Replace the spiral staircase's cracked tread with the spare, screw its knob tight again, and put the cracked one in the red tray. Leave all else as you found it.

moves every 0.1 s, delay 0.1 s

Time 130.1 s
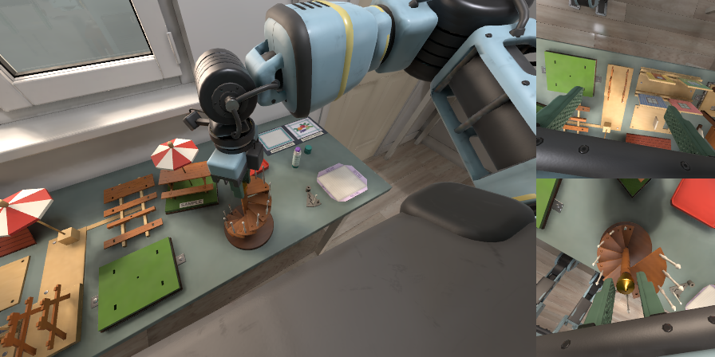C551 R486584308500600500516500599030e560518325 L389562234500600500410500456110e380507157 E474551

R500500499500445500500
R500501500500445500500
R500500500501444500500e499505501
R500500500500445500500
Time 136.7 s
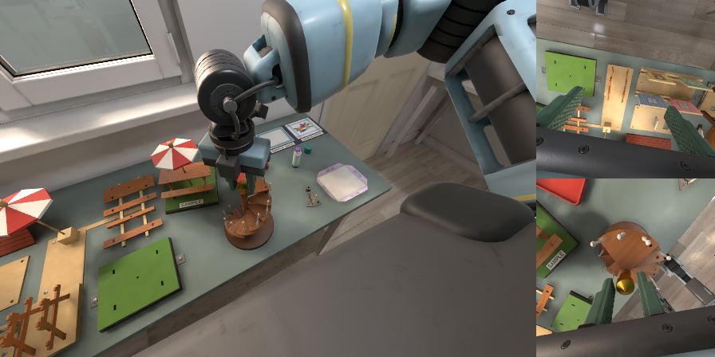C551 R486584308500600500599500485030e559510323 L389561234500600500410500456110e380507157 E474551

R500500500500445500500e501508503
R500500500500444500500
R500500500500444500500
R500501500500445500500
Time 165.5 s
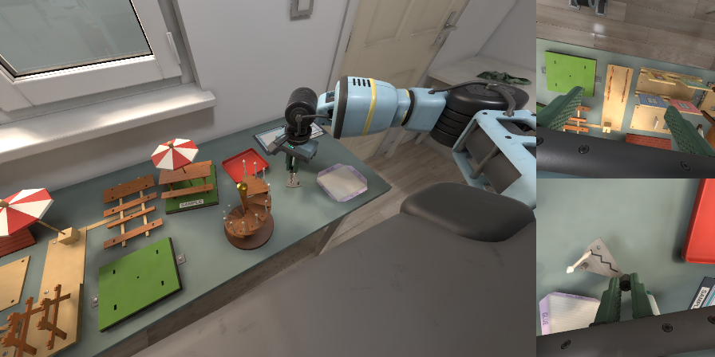C551 R516615350500600500422500562014e588549325 L389562234500600500410500456110e380507157 E474551

R453498530501516500500
R454499530501516500500e445499505
R457500527501515501500e446499502
R462500524501513501500
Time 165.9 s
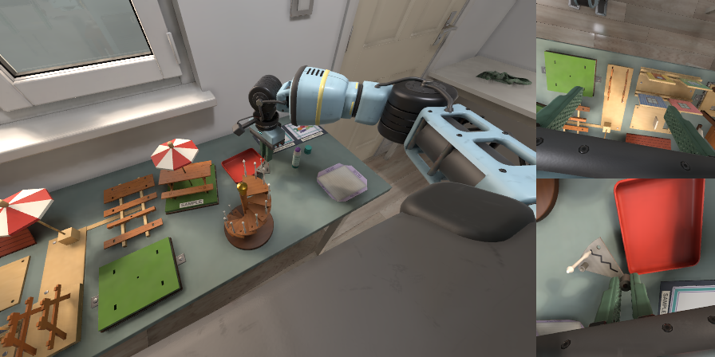C551 R496614363501600499439501579014e563549329 L389562234500600500410500456110e380507157 E474551

R473500518501510500500
R484501511501506500500
R493501505
hold
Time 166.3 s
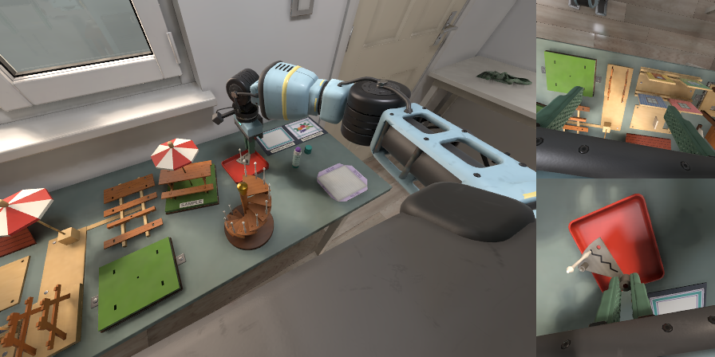C551 R483614370500600500452500588014e546549327 L389562234500600500410500456110e380507157 E474551

R500500501500500500500
hold
R500500500
hold
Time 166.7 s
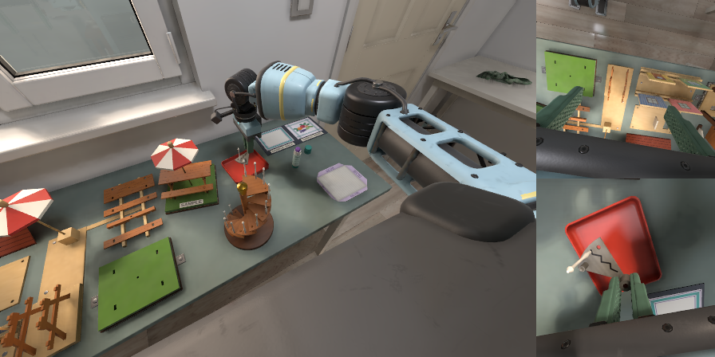C551 R483614371500600500452500588014e545550327 L389562234500600500410500456110e380507157 E474551

R501504500
R500510500
R500519500
R500525500
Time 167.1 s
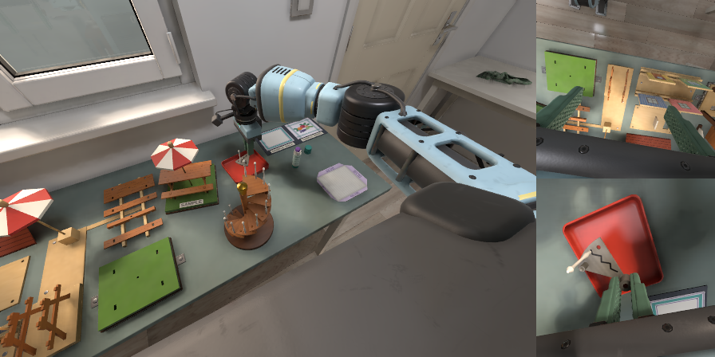C551 R483617371500600500452500588014e545551327 L389562234500600500410500456110e380507157 E474551

R500525500
R500520500
R500513500
R500508500
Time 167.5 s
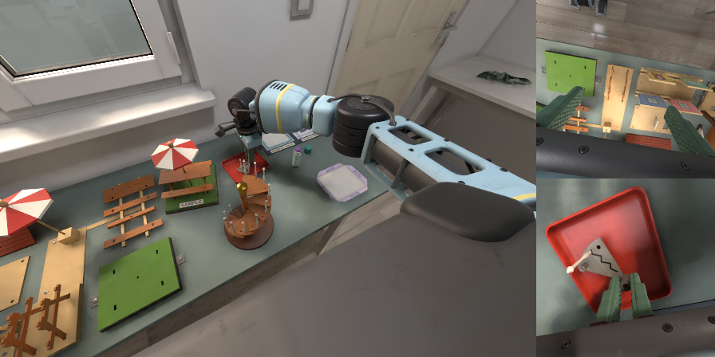C551 R483626371500600500452500588014e543556326 L389562234500600500410500456110e380507157 E474551

R499504500
R500502500500500500520
R500500500
hold
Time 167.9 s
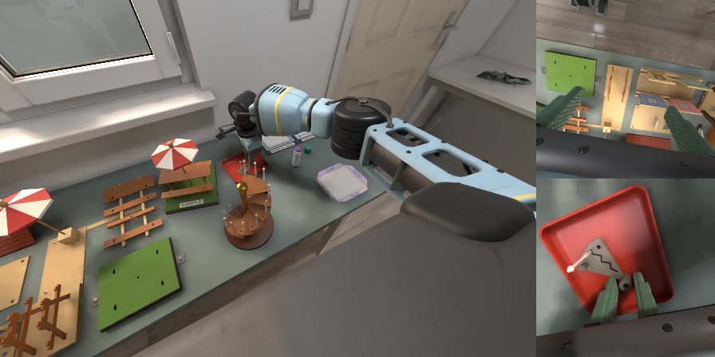C551 R483628371500600500452500588030e543557325 L389562234500600500410500456110e380507157 E474551

hold
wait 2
R500494500
R500487500
R500476500
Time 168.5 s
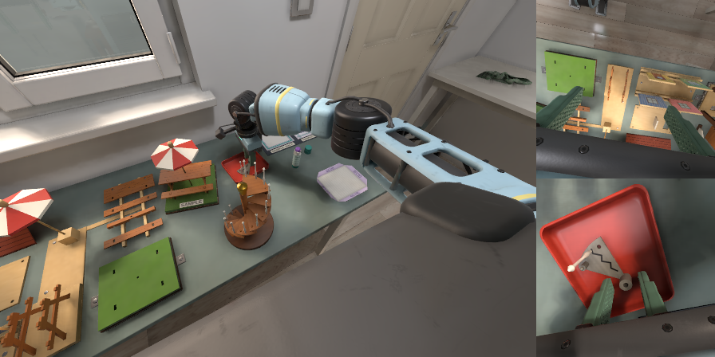C551 R483627371500600500452500588034e543556325 L389562234500600500410500456110e380507157 E474551

R500466499
R501458500
R501455500
R500456500
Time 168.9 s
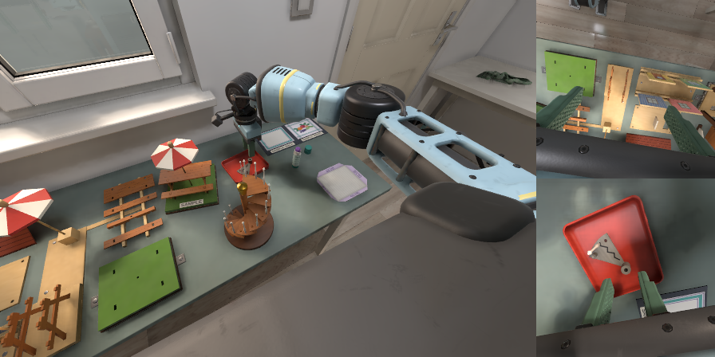C551 R483613371500600501452500588034e546550327 L389562234500600500410500456110e380507157 E474551

R500462500
R500473500
R500484500
R500492500
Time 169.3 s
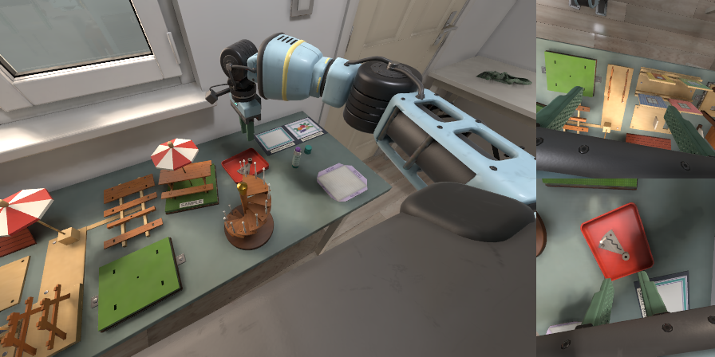C551 R483597371500600501452499588034e547542328 L389562234500600500410500456110e380507157 E474551

hold
hold
hold
hold
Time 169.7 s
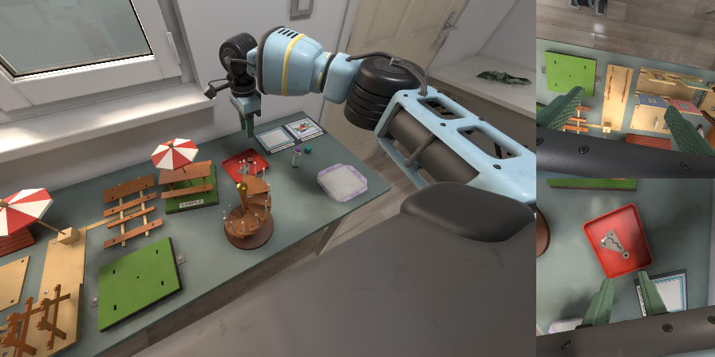C551 R483595371500600500452500588034e547541328 L389562234500600500410500456110e380507157 E474551

hold
hold
hold
hold
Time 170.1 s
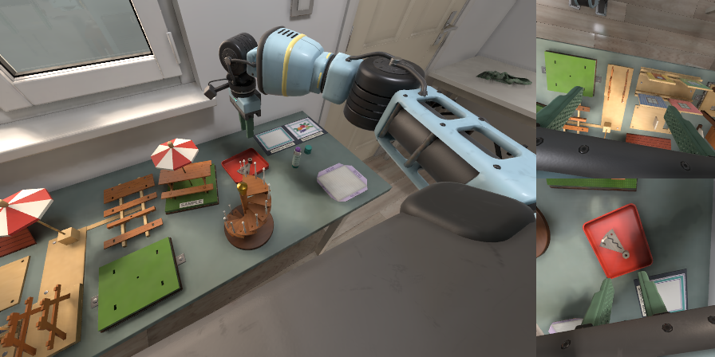C551 R483595371500600500452500588034e547541328 L389562234500600500410500456110e380507157 E474551

hold
hold
hold
hold
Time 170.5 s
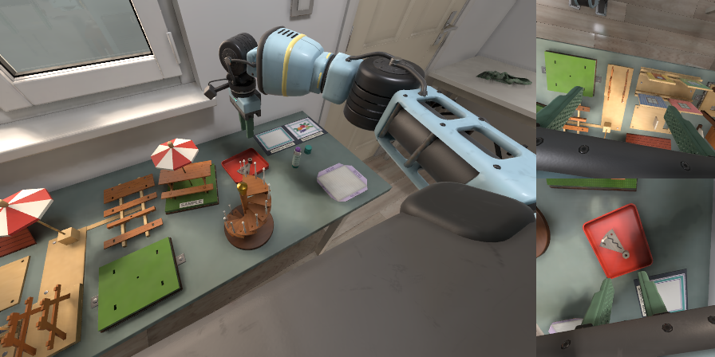C551 R483595371500600500452500588034e547541328 L389562234500600500410500456110e380507157 E474551

done
